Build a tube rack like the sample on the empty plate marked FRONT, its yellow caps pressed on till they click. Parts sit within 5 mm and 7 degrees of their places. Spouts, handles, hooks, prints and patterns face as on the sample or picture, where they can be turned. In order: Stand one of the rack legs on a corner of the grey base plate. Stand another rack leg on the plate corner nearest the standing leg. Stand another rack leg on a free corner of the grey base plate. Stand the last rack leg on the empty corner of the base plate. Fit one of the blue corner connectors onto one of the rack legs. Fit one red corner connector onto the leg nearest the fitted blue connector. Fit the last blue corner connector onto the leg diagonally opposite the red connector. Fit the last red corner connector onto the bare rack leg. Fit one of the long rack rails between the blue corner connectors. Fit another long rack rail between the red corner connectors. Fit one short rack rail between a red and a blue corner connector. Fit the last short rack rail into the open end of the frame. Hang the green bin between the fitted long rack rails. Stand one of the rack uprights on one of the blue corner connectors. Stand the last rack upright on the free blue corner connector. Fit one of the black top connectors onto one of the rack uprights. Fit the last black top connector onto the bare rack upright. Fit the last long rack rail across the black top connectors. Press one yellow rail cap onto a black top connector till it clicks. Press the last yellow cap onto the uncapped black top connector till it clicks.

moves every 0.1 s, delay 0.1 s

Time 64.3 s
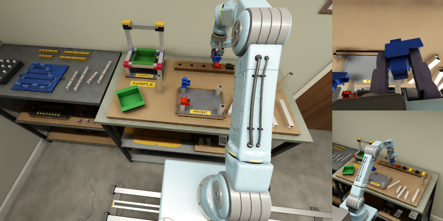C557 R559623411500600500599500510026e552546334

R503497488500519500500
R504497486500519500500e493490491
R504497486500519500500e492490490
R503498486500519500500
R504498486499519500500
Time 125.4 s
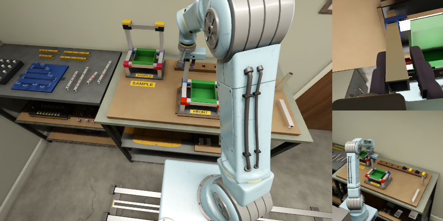C557 R519614383500600500599500490028e529527309

R500498500
R499494500
R497491500
R498489500
R499486501
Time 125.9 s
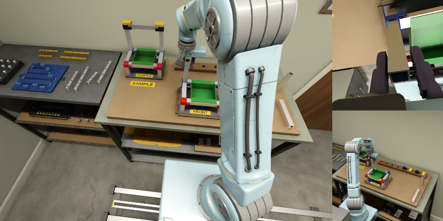C557 R518611383500600500599500489028e529526308

R500480500
R503475500
R514475502500503500500
R527480504500506500500
R540490506500507501500
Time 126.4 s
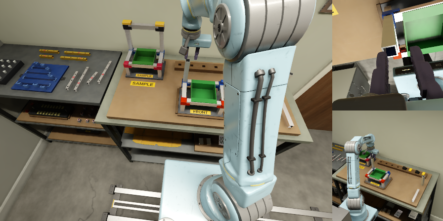C557 R523600384500600501599500486028e531524305

R548500507500509500500
R552507508499510500500
R551510508500510500500
R551510508500510500500
R552510507500510500500
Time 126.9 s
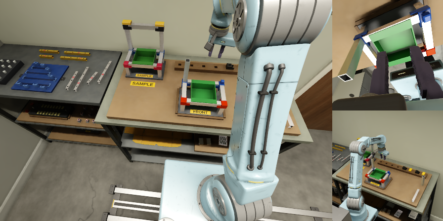C557 R550601388500600500595500469028e539525309

R551511508500510500500e514510516
R552511508500510500503
R551511508500510500503
R552512507500510500503
R550517507500510500500
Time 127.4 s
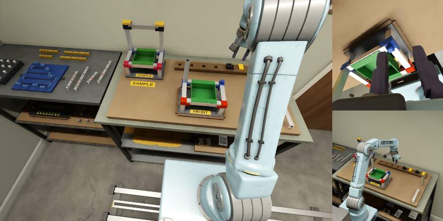C557 R578607392500600500588500452031e549530318

R545522507500509499500
R534526506501506499500
R523528504501504500500
R511523502
R504515500500501500500
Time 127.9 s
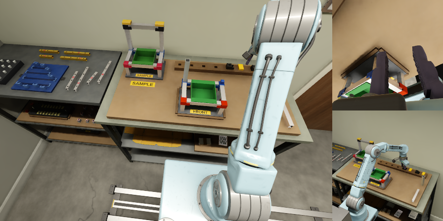C557 R597620395500600500581500441031e559539327

R500507500
hold
hold
hold
B500499500
B500492500
